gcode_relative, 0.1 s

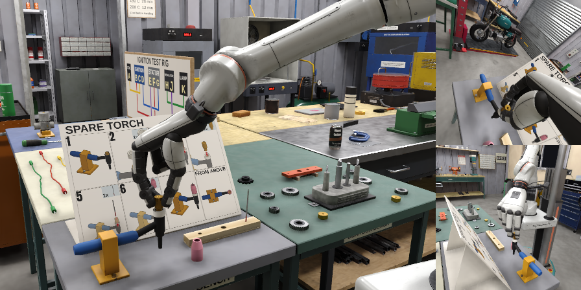R 402 514 142, 0 1 -100, 66 75 1, 8, tips 22 52 177, 34 81 179, 8 81 177, -14 61 80, -31 59 72. Base. Camera -368 674 459, 91 -34 -25, -35 -94 1

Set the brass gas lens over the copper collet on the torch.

G91 G1 X0.0 Y0.0 Z0.0 A0.1 B-0.1 C-4.8 S0.0
